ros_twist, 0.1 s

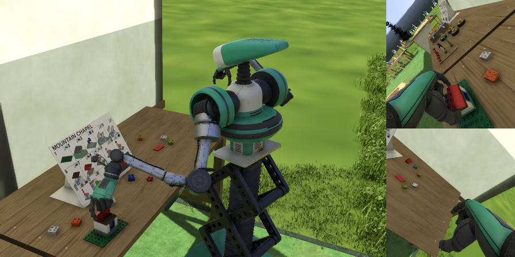R 441 -349 1093, 0 0 -100, 92 39 0, 49, tips 15 3 124, 15 91 125, 7 44 74, -10 40 66, -22 39 59. L 151 677 874, -6 0 -100, 31 -95 -2, 46, tips 15 -5 123, 16 -88 123, 6 -45 63, -10 -43 56, -22 -42 51. Base. Camera -903 1283 1798, 62 -65 -43, -71 -70 3

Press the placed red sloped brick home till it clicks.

right_twist: {linear: {x: 0.000, y: 0.000, z: 0.000}, angular: {x: 0.00, y: 0.00, z: 0.00}}
right_gripper: {position: 0.049}
right_thumb: {thumb_x: 0.000, thumb_y: 0.000, thumb_z: 0.000}
right_index: {index_x: 0.000, index_y: 0.000, index_z: 0.000}
right_middle: {middle_x: 0.000, middle_y: 0.000, middle_z: 0.000}
right_ring: {ring_x: 0.000, ring_y: 0.000, ring_z: 0.000}
right_little: {little_x: 0.000, little_y: 0.000, little_z: 0.000}
left_twist: {linear: {x: 0.000, y: -0.011, z: 0.056}, angular: {x: -0.16, y: -0.23, z: 0.00}}
left_gripper: {position: 0.048}
left_thumb: {thumb_x: 0.010, thumb_y: 0.013, thumb_z: 0.010}
left_index: {index_x: 0.000, index_y: 0.000, index_z: 0.000}
left_middle: {middle_x: 0.000, middle_y: 0.000, middle_z: 0.040}
left_ring: {ring_x: 0.000, ring_y: 0.010, ring_z: 0.020}
left_little: {little_x: 0.000, little_y: 0.000, little_z: 0.030}
cmd_vel: {linear: {x: 0.000, y: 0.000}, angular: {z: 0.00}}
